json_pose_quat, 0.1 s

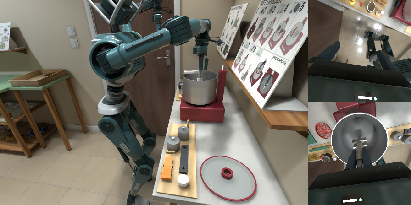R 472 -9 298, -1 0 -100, -12 -99 1, 17. L 232 346 463, 0 0 -100, 0 -100 0, 110. Base. Camera 306 -905 551, -11 88 -45, 99 8 -7
{"right": {"position": [0.472, -0.009, 0.298], "rotation": [0.002, 0.998, -0.062, -0.006], "gripper": 0.017}, "left": {"position": [0.232, 0.346, 0.463], "rotation": [0.000, 1.000, 0.000, 0.001], "gripper": 0.110}, "base": [0.000, 0.000, 0.000]}

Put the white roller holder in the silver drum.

{"right": {"position": [0.471, -0.010, 0.293], "gripper": 0.000}, "left": {"position": [0.232, 0.346, 0.464]}}
